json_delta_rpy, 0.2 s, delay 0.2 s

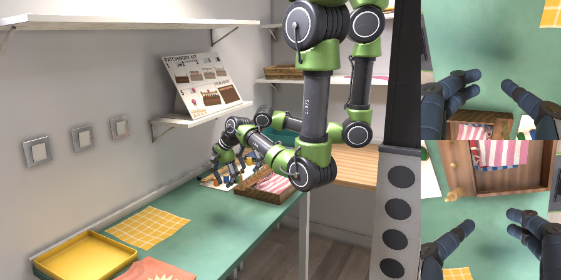R 470 -94 157, 0 1 -100, -100 0 0, 41, tips 0 -30 146, 12 28 147, -12 29 146. L 469 92 157, 0 0 -100, 100 1 0, 26, tips 0 22 145, 12 -21 146, -12 -21 146. Base. Camera -234 1058 670, 59 -75 -28, -79 -60 -6

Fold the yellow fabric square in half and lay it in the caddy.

{"right": {"position": {"x": 0.1, "y": 0.4, "z": 0.0}}, "left": {"position": {"x": 0.1, "y": 0.3, "z": -0.1}}, "base": {"forward": 16.0, "left": 58.5, "turn_left": 0.0}}
